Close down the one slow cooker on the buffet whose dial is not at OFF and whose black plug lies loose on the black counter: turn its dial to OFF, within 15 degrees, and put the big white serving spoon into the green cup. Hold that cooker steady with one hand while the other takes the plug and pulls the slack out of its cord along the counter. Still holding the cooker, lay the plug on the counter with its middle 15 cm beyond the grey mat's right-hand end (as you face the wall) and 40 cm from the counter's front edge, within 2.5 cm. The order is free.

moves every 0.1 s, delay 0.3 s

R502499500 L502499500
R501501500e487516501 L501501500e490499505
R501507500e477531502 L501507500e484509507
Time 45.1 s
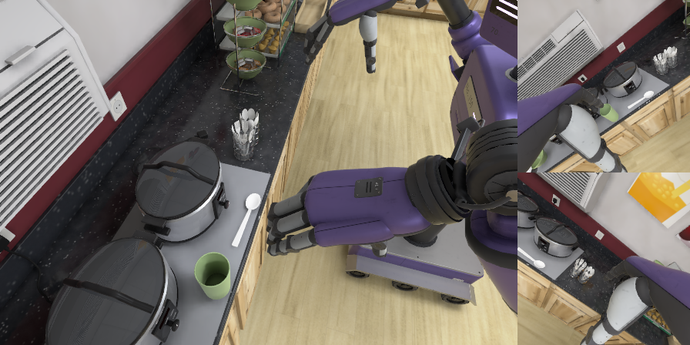C551 R566635476500600500404500528168t526481716i537682718m507683719r478684713l451681680e654588573 L536639322500600500596500473168t526519716i537318718m507317719r478316713l451319680e643648265

R500516500e471545502 L500516500e480520508
R499524500e469553501 L498522500e479526508
R499528500e468556499 L499526500e480528508
R501526499e471553498 L501525501e481527508
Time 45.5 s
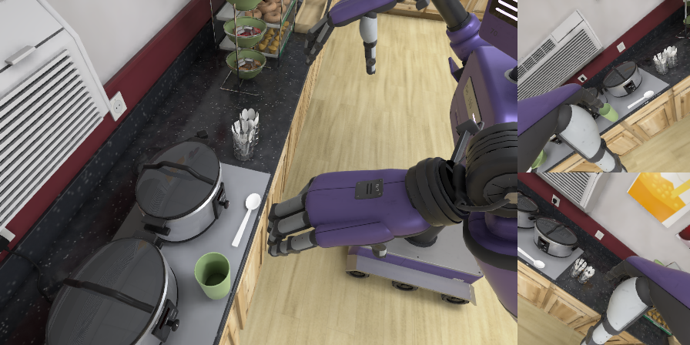C551 R566637476499600500404499528168t526481716i537682718m507683719r478684713l451681680e651592573 L536641323499600500596500473168t526519716i537318718m507317719r478316713l451319680e642651265

R502522499500500498500e477546497 L502522500e481524508
R501520499e480541496 L502519500e481522509
R501519499e481540497 L501518500e481521509
R501518500e483538497 L500517500e482519509
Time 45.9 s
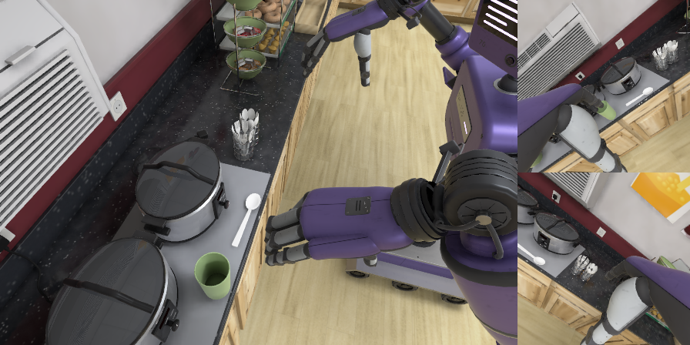C551 R565649476499600500404499528168t526481716i537682718m507683719r478684713l451681680e641612574 L536653323499600500596501473168t526519716i537318718m507317719r478316713l451319680e638665266

R502519500e483540497 L501519500e481521509
R502520499e482542496 L502520500e480524509
R502520498e482542496 L501520500e479525509
R502519499e483539496 L502519499e479524510
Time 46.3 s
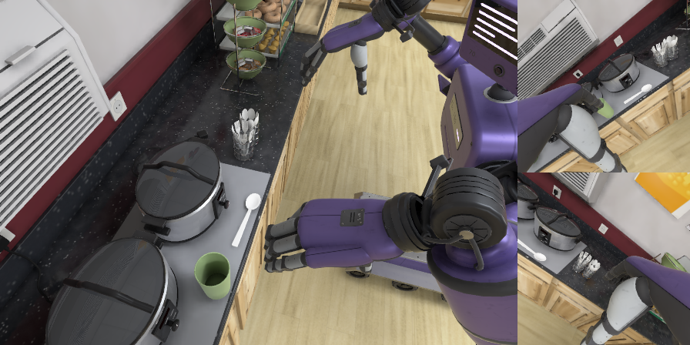C551 R565657476500600499404500528168t526481716i537682718m507683719r478684713l451681680e635627573 L535662323500600500596500473168t526519716i537317718m507317719r478316713l451319680e634676266

R502517499e487533497 L503516500e479522510
R503515499e491527499 L502514500e476523512
R503510499e494521499 L502510500e471523514
R503503499501499500500 L502504499e473514514
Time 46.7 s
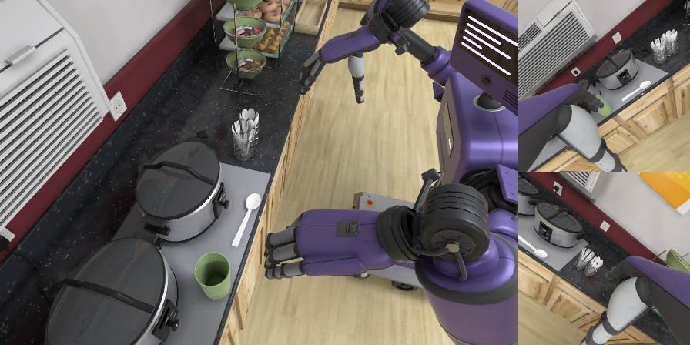C551 R565666476500600499404500528168t526481716i537682718m507683719r478684713l451681680e629642572 L536671322499600500596501473168t526519716i537318718m507317719r478316713l451319680e631689268

R504498499 L503498499e480505511
Le486500508
hold
R499502500
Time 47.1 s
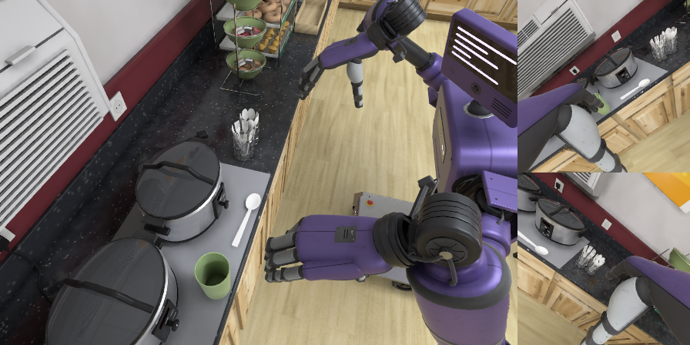C551 R566670476500600500404500527168t526481716i537682718m507683719r478684713l451681680e627648571 L536674322499600500596501473168t526519716i537317718m507317719r478316713l451319680e625698270

hold
Li499500500m500505500
Li496500500m500534495r500523502l500506503
Li493500499m501581469r500568488l504547512
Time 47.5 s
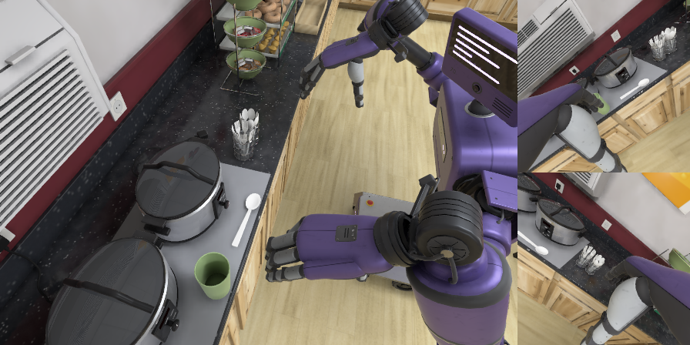C551 R566670476500600500404500527168t526481716i537682718m507683719r478684713l451681680e627648571 L536674322500600500596500473168t526519716i537317718m507317719r478316713l451319680e623698271

Li492500499m503595428r503605443l511597488
Li494500499m504565422r505585413l513603438
Lm503524446r503540427l507560419
Lr502507465l502513440
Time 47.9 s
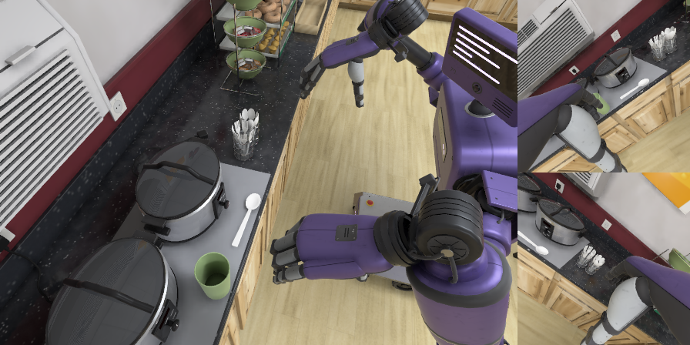C551 R566670476500600500404500527168t526481716i537682718m507683719r478684713l451681680e627648571 L536674322500600500596499473133t526519716i530318718m508400685r479391697l456373691e623698271

L501500500m500501494l500498481
Lm500500498r501500496l501500496
Lr500500496l501500497
Lr500500496l501500497
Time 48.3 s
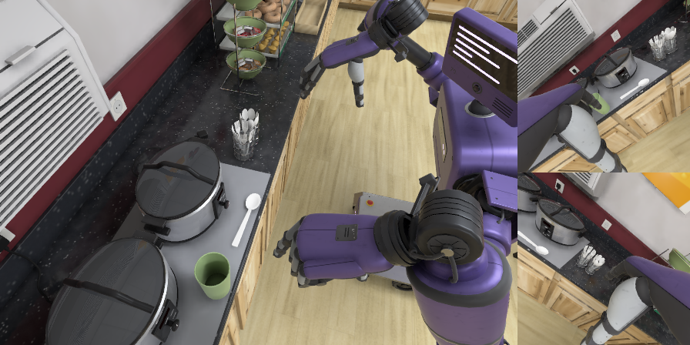C551 R566670476500600500404500527168t526481716i537682718m507683719r478684713l451681680e627648571 L536674322500600500596500473122t526519716i527318717m511424632r482431624l463433609e623698271

Lt500498501i500508502r500499495l500498497
L499501504t500490501i500519502l500499498
L496503510499501501500t500487502i500519502
L492505517498501501500t500487501i500513500
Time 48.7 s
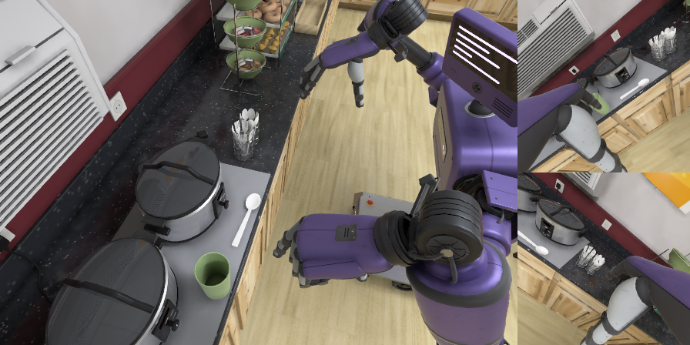C551 R566670476500600500404500527168t526481716i537682718m507683719r478684713l451681680e627648571 L536674322500600500596500473121t526519716i527320718m511424630r483431619l463433606e623698271

L490507522497501500500i500512500
L488509525496502500500t500496500i500512500
L486509528496502501500i500513500
L486509530497502502500t499497498i499512500e480497513
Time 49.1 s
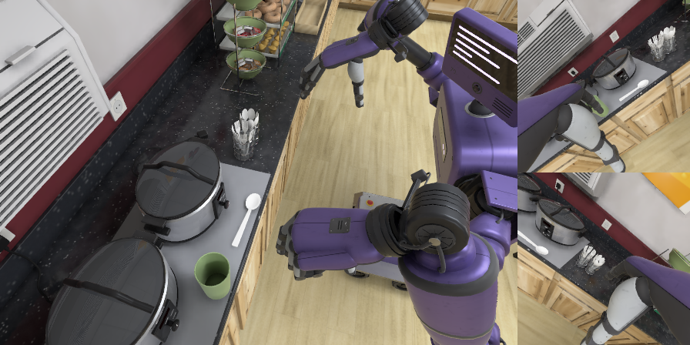C551 R566670476500600500404500527168t526481716i537682718m507683719r478684713l451681680e627648571 L533676328499600498596500472098t526506718i527340719m511424630r483430616l463432604e621698272

L486509530497502502500t499490499i499512500e484494511
L486509529497502502500t500489500i500512500
L486510529498502502500t500488500i500512497
L485511530497502502500t500488500i500512490
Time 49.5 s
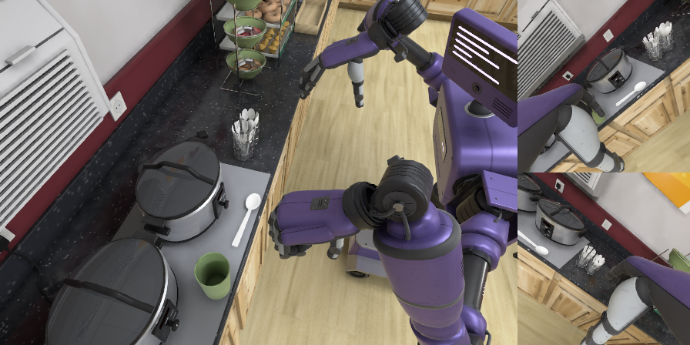C551 R566670476500600500404500527168t526481716i537682718m507683719r478684713l451681680e627648571 L527681340499600491595498469084t526500718i526357719m511424630r483430616l463432604e614697277

L485510530497502502500t500488500i501512483
L486509530497502502500t500488500i502511482
L486509529497502502500t500488500i502510489
L485509529498502502500t500488500i501504496
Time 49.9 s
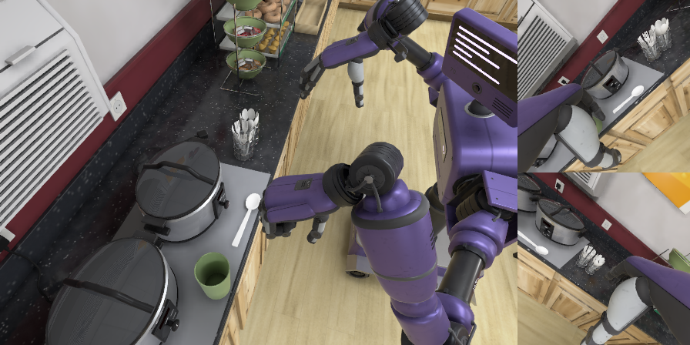C551 R566670476500600500404500527168t526481716i537682718m507683719r478684713l451681680e627648571 L519685352497599486594498467059t526484718i526374712m511424630r483430616l463432604e606696283

L485510530498502502500t500488494i500503499
L486510529497502502500t501488489i500504500e479502522
L486510529496502502500t502488484e479500524
L486510529497503502500t502488483e479502525
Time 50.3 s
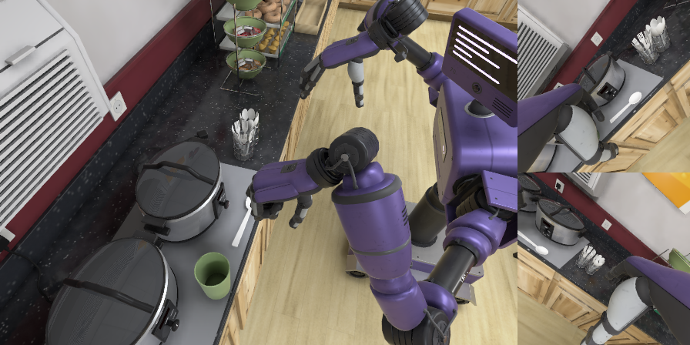C551 R566670476500600500404500527168t526481716i537682718m507683719r478684713l451681680e627648571 L512690365495598481593498464040t526470718i529384698m511424630r483430616l463432604e598696291

L486511529498503502500t501491489e481504523
L487517526498502502500t501494495e484509519
L486522522498501502500t500497503i501507497m500500499r499499498l500500499e486511517
L489525516t499508505i500501499m499500500r499500499l500500501e490513512
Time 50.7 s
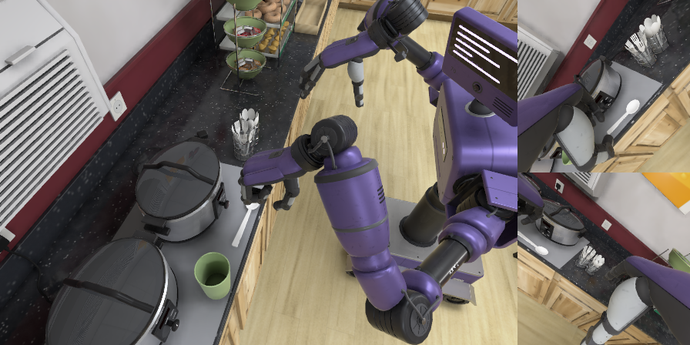C551 R566670476500600500404500527168t526481716i537682718m507683719r478684713l451681680e628647571 L505694378494597476592496461021t528452698i529387698m511424630r483430616l463432604e590695300

L492525511t500502499l500500501e495516505
L493524507501501502500t501497496m500500501l500500501
L494523504t501493496i500499501
L496517503
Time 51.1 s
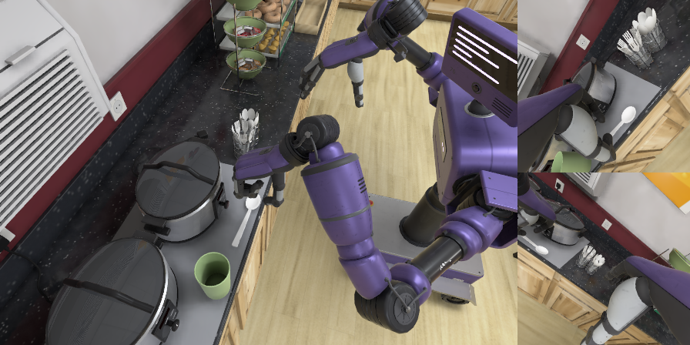C551 R566670476500600500404500527168t526481716i537682718m507683719r478684713l451681680e627648571 L499705387493596473592495461021t528454700i530390697m511424629r482430615l463432604e585698306

L498510502l501500500
L500504501
hold
hold
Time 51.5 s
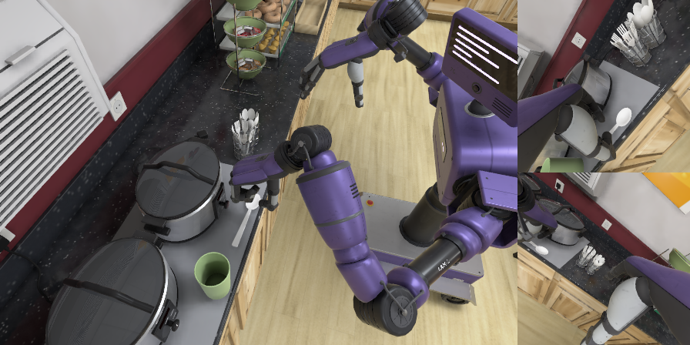C551 R566670476500600500404500527168t526481716i537682718m507683719r478684713l451681680e627648571 L496714389492596473592497460016t529448696i530388698m511424630r482430616l462432605e585703305

hold
hold
hold
hold
L502498500
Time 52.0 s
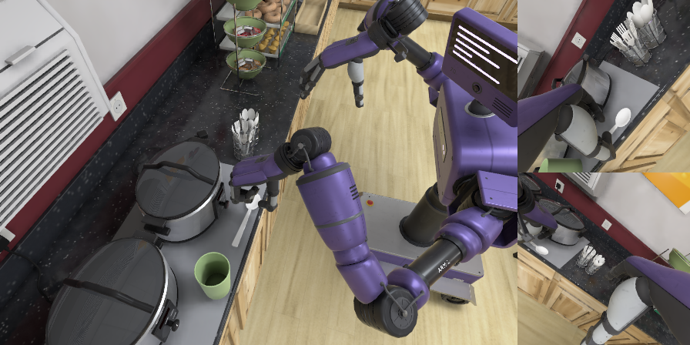C551 R566670476500600500404500527168t526481716i537682718m507683719r478684713l451681680e627648571 L496715389491596473592497460015t529448696i530388698m511424630r482430616l463432605e585704304

hold
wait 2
L499509500
L496519501
L495525501
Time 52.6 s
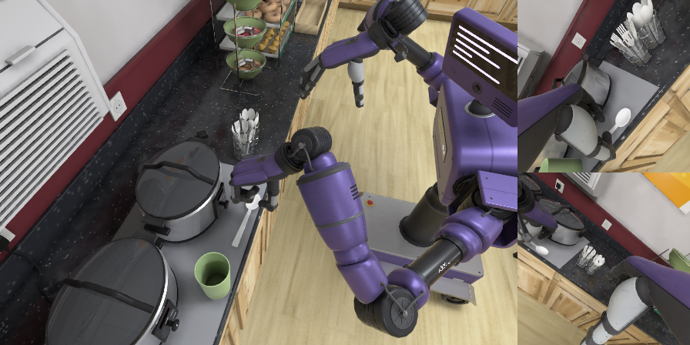C551 R566670476500600500404500527168t526481716i537682718m507683719r478684713l451681680e627648571 L496714389491596473592497460015t529448696i530388698m511424630r482430616l463432605e585704304

L496523501
L498518501
L498513500e498507503
L500510500e498505503
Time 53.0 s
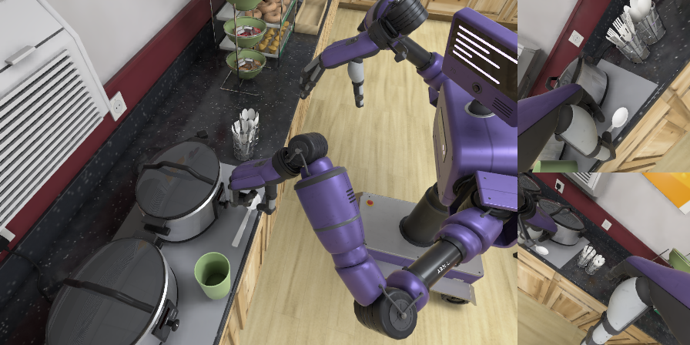C551 R566670476500600500404500527168t526481716i537682718m507683719r478684713l451681680e627648571 L494722390492596473592497460015t529448696i530388698m511424630r482430616l463432605e586707304

L501506500
L502503500
hold
L501500500
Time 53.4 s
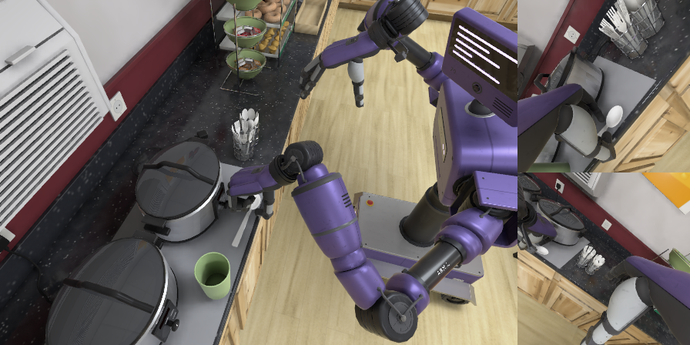C551 R566670476500600500404500527168t526481716i537682718m507683719r478684713l451681680e627648571 L493729390492596473592497460015t529448696i530388698m511424630r482430616l463432605e587709302

hold
Li499500500
hold
L502501500
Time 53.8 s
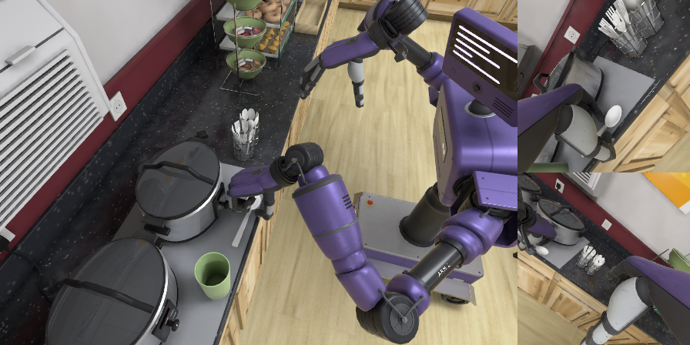C551 R566670476500600500404500527168t526481716i537682718m507683719r478684713l451681680e627648571 L493729390491596474592497460015t529448696i530388698m511424630r482430616l463432605e587710302

hold
hold
hold
Lt500496500i500504500
Lt500495500i500505500
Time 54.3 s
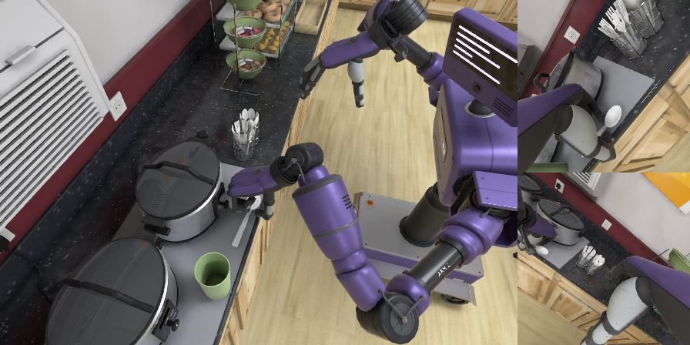C551 R566670476500600500404500527168t526481716i537682718m507683719r478684713l451681680e627648571 L493730390491596474592498460015t529448696i529388698m511424630r482430616l463432605e587710302

hold
Li501505500
Lt500498500i501505500
L501500499i501505500
Lt500498500i500505500
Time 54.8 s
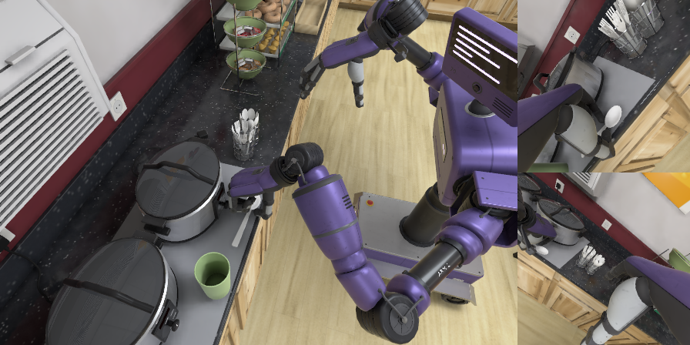C551 R566670476500600500404500527168t526481716i537682718m507683719r478684713l451681680e627648571 L493729390491596474592498460009t529443696i530391698m511424630r482430616l463432605e587710302

Lt500498500i500505500
Lt500497500i500505500
Lt500497500i501505500
Lt500497500i501505500
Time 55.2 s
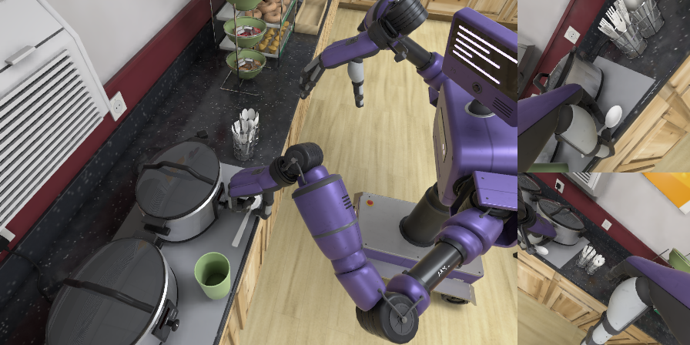C551 R566670476500600500404500527168t526481716i537682718m507683719r478684713l451681680e627648571 L493729390491596474592497460004t529440696i530395698m511424630r482430616l463432605e587710302

Lt500497500i501505500
L502501500t500497500i500506500
Lt500501500i500501500
Lt500498498i500504497m500499498r500499498l500500498
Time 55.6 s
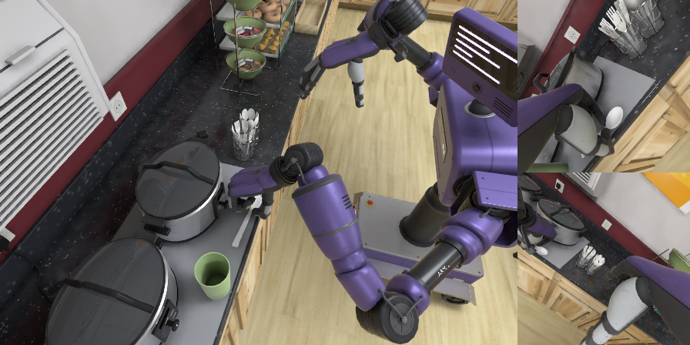C551 R566670476500600500404500527168t526481716i537682718m507683719r478684713l451681680e627648571 L493729390491596474592497460000t529437696i531399699m511424630r482430616l463432605e587710302

Lt501498498i501504497m500499496r500499496l501499497
Lt501496499i501505498m500500495r500499496l501499496
Lm500500496r500499496l501499497
hold
